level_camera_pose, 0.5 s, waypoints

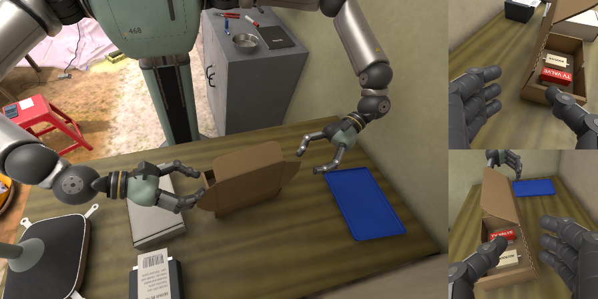R -61 447 202, 92 35 17, 18 0 -98, 36, tips 0 -27 145, 23 26 147, 0 26 146, -23 26 147. L 266 503 309, -73 48 -49, -56 0 83, 50, tips 0 35 145, 23 -33 147, 0 -33 147, -23 -33 147. Base. Camera 674, 2 82 57, 100 -2 0
R485612300592535517518500402036t500500500i500500500m500500500r500500500 L566626327427548451444500583050t500500500i500500500m500500500r500500500 B500500500

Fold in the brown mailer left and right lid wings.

R488623299588546509510500401018t500509500i500491500m500491501r500489500 L556626324427548451444500583029t500489500i500509500m500511500r500509500
